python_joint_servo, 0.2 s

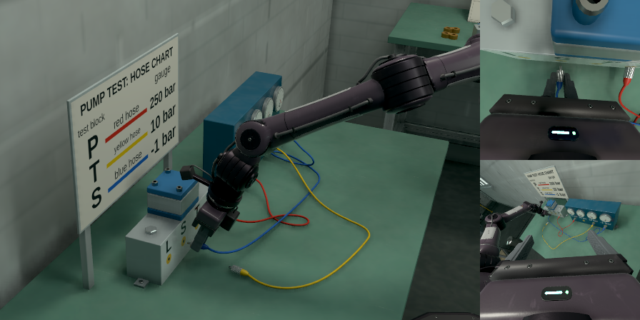R joints 84 62 -24 141 -73 19 -29, 362 -59 513, 44 75 -50, 66 -64 -38, 110. L joints 89 65 -126 55 -35 17 -80, 556 618 52, 38 5 -93, 13 -99 0, 14. Torso joints 758. Base. Camera -76 1661 887, 41 -79 -46, -88 -48 4
right.servo_j([1.466, 1.079, -0.427, 2.454, -1.272, 0.340, -0.505])
right.gripper.move(0.110)
left.servo_j([1.558, 1.143, -2.192, 0.957, -0.616, 0.296, -1.396])
left.gripper.move(0.014)
torso.move(0.758)
base.move(0.000, 0.000, 0.000)

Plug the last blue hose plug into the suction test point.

right.servo_j([1.467, 1.079, -0.426, 2.456, -1.272, 0.341, -0.502])
left.servo_j([1.545, 1.114, -2.189, 0.919, -0.614, 0.312, -1.390])
left.gripper.move(0.000)
